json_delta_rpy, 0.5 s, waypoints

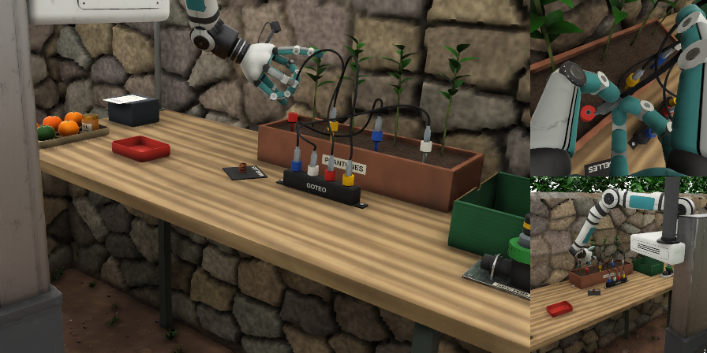R 731 182 211, 62 -63 -46, -78 -43 -46, 6, tips 0 -12 131, 89 -29 145, 4 6 131, -7 11 131, -100 -33 140. Base. Camera -331 -832 476, 65 69 -33, 73 -68 4

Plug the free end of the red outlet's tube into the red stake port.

{"arm": {"position": {"x": 10.1, "y": -3.9, "z": -24.0}, "rotation": {"roll": -0.4, "pitch": -0.2, "yaw": 0.1}, "grip": 0.00, "thumb": {"thumb_x": 0.0, "thumb_y": 9.0, "thumb_z": -6.0}, "index": {"index_x": -1.0, "index_y": 0.0, "index_z": 0.0}, "middle": {"middle_x": -5.0, "middle_y": -7.0, "middle_z": -6.0}, "ring": {"ring_x": 5.0, "ring_y": -9.0, "ring_z": -6.0}, "little": {"little_x": 0.2, "little_y": 0.0, "little_z": 0.2}}}
